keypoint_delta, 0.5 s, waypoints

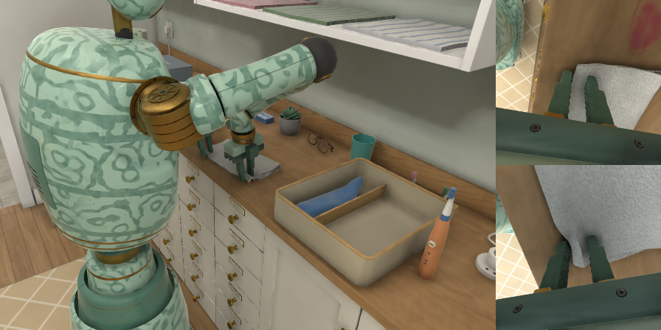R 13 585 977, 9 99 7, 76 -11 64, 23. L -118 584 1121, 15 98 12, 75 -19 63, 18. Base. Camera 600, 2 49 87, 100 -3 0

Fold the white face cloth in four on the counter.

R506502504508498508490501493 L505501504491503494506499506 B500500500
